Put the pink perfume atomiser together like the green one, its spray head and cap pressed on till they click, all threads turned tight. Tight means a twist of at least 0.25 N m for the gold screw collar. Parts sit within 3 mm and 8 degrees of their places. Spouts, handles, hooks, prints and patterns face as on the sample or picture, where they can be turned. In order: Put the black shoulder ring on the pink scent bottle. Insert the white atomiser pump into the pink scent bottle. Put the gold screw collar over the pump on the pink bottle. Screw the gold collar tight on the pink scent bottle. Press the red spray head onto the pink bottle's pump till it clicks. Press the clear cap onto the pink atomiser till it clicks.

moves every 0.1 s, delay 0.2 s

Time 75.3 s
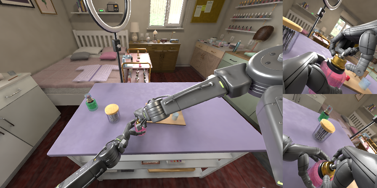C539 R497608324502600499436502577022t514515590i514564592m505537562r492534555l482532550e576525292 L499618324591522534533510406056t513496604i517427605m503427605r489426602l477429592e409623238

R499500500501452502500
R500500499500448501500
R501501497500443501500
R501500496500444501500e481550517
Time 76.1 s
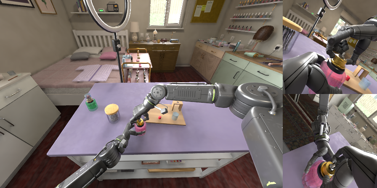C539 R497608324501600500405501468022t514515590i514564592m505537562r492534556l482533550e583550297 L499618324591522534533510406056t513496604i517427605m503427605r489426602l477429592e409623238

hold
hold
hold
R501500499500496500500t500504500i500496500
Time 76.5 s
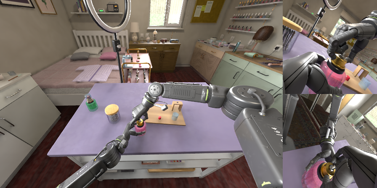C539 R497608324500600500412500453022t514515590i514564592m505537562r492534556l482533550e581553298 L499618324591522534533510406056t513496604i517427605m503427605r489426602l477429592e409623238

R501500498500492500500t500505500i500495500
R501500498500492500500i500495500
Rt500502500i500495500
R501501498500500500500t500497500i501495500
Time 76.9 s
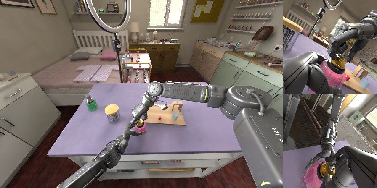C539 R497608324500600500414500450018t514518590i514560592m505537562r492534556l482533550e580553298 L499618324591522534533510406056t513496604i517427605m503427605r489426602l477429592e409623238

R501502498500505500500t500500499i500498499
R502502498501517500500t500506498i501495497m500500498r500500498l500501499
R502502499501530500500t501512497i502492496m500500497l500500498e511494495
R502501499501542500500t501512497i501491496r500500497
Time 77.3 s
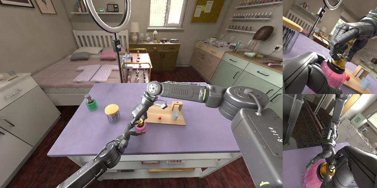C539 R496608324500600500415500447017t514517590i514556592m505537562r492534556l482533550e579554299 L499618324591522534533510406056t513496604i517427605m503427605r489426602l477429592e410623238

R501501499500549501500t502512496i502489496m500500497l501500498e510473492
R501501498500551501500t502512496r500500498l501501498
R501502497500551501500m500500497r500500498
R501503495500549500500i501488495r500500498l500500498e486461496
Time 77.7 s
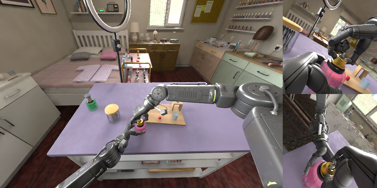C539 R497608324501600500401501487015t513519591i514557591m505537559r492534553l482533548e585547295 L499618325591523534533510406056t513496604i517427605m503427605r489426602l477429592e409623238

R501503495500547500500e485478500
R501503497500550500500m500500498r500500498l500500498e487500506
R502502499501555501500
R501502499501560501500e475512515
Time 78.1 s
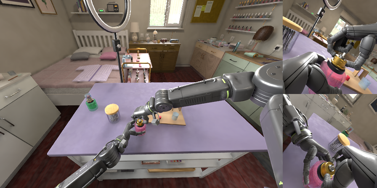C539 R497608324501600500410501543015t513520591i514557591m505537556r492534551l482533545e584532292 L499618324591522534532510406056t512496604i517427605m503427605r489426602l477429592e409623238

R501502498501562501500t502512495m500501498r500501498l500501499e463506516
R500502498501563500500e451497516
R501502497500562500500e438482510
R501502497500562499500e428473504
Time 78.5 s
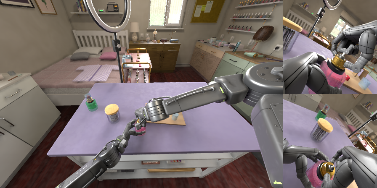C539 R497608324500600499455500589015t513520591i514557591m505537554r492534549l482534544e578534295 L499618325591523534533511406056t513496604i517427605m503427605r489426602l477429592e409623238

R501502496500562499500e421465494
R501502497500563499500i502488496r499501499l500501499e425475491
R501502497500562499500e437492494
R501502497500556499500e448503496
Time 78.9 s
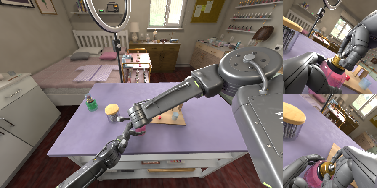C539 R498608324499600500525501597015t514519591i514557591m505538553r492535548l482534543e558524296 L499618325591523534533510406056t512496604i517427605m503427605r489426602l477429592e409623238

R500502496500548499500e457504495
R500502496500532499500e468504496
Re481506499
R500502497499506500500
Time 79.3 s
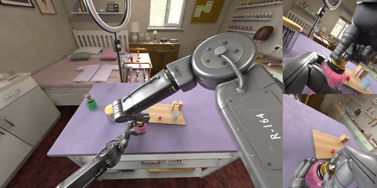C539 R498608324500600501579500561015t514520591i514557591m505538553r491536547l482535543e539519293 L499618325591523534533510406056t512496604i517427605m503427605r489426602l477429592e410623238

hold
hold
hold
R500501497500502500500t501508497i501493498
